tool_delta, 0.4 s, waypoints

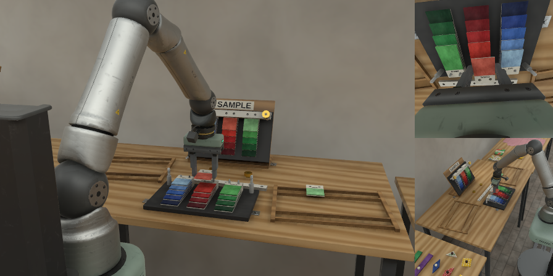R -13 457 1185, 1 100 6, -97 -1 26, 51. Base. Camera 533, 0 28 96, 100 1 0

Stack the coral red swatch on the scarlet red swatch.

R505494502500500501495 B500501500
